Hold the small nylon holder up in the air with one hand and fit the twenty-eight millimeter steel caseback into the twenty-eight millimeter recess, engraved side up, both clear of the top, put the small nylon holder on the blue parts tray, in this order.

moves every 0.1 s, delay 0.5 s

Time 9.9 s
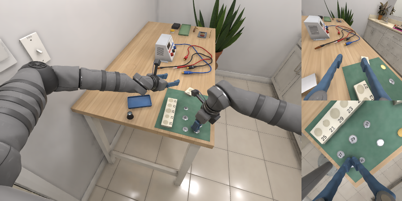C546 R555647350488598514576500565000e625572286 L531623414562542566573501431064e420564340

hold
hold
R502505497499500499497
hold
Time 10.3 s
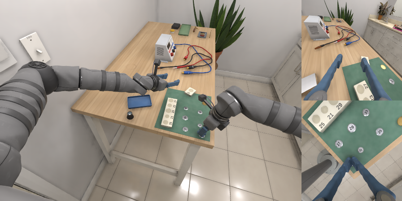C546 R561647343488598514576500565000e632572279 L531623414562542566573501431064e420564340

hold
hold
hold
hold
hold
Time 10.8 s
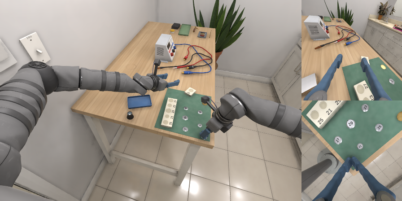C546 R562647342488598514576500565000e632572278 L531623414562542566573501431064e420564340

R501501499
R500498499
R498494502
R495491505
R491492510500499500506 L500500500
R489496513
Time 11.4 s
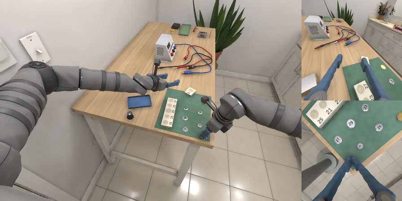C546 R562647341489598514576500565000e632571278 L531623414562542566573501431064e420564340

R490499512
R493500507500499500500
hold
hold
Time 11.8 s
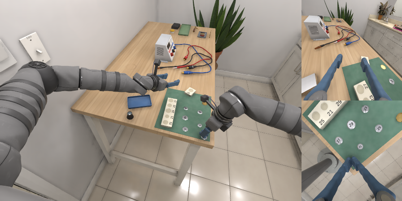C546 R561645343489598513576500565000e631570280 L531623414562542566573501431064e420564340

R500500500
hold
hold
hold
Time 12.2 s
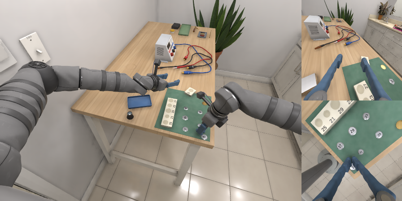C546 R558645345489599513575500566002e629570283 L531623414562542566573501431064e420564340

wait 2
R498503500500497500500
R496506501500495500500
R496509501500495500500
R498510500
R502507497
R506504494
R508503491500500500500
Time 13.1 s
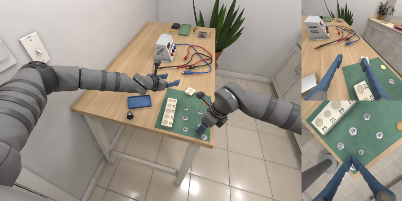C546 R558645346488599513574500567002e629571283 L531623414562542566573501431064e420564340

R511503490
R511503489 L500500500
R510503489
R509503491
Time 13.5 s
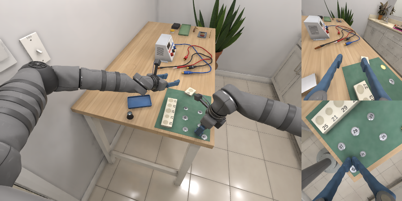C546 R557647346488598513572500570002e628572283 L531623414562542566573501431064e420564340

R507503492
R505500495
R503497496499500500530
R503493497498503499500
